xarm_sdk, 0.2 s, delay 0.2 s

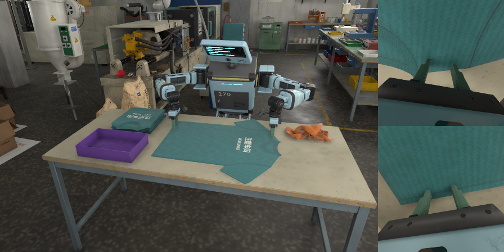R 541 -322 19, 0 0 -100, 100 0 0, 49. L 537 307 18, 0 -1 -100, -100 2 0, 50. Base. Camera 2098 219 788, -87 -25 -43, -26 96 -3
right.set_servo_cartesian([541.3, -321.9, 19.3, 179.8, -0.3, 89.7])
right.set_gripper_position(379)
left.set_servo_cartesian([537.4, 307.4, 18.4, -179.9, -0.4, -90.9])
left.set_gripper_position(385)
base.move(0.0, 0.0, 0.0)

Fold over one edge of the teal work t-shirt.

right.set_servo_cartesian([541.3, -321.9, 16.3, 179.8, -0.3, 89.7])
left.set_servo_cartesian([537.5, 307.5, 15.4, -179.9, -0.5, -90.9])
base.move(0.0, 0.2, 0.0)
